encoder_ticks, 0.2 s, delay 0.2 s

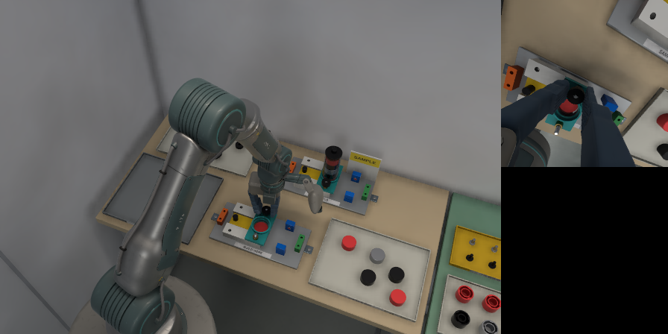R joints 4 36 118 -1 26 155, 504 -37 65, 0 0 -100, 36 -93 0, 27. Torso joints 249. Base. Camera -148 -421 1261, 50 35 -79, 55 -84 -2
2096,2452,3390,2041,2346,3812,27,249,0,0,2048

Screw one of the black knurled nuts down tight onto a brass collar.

2096,2452,3390,2049,2354,3895,0,249,0,0,2048
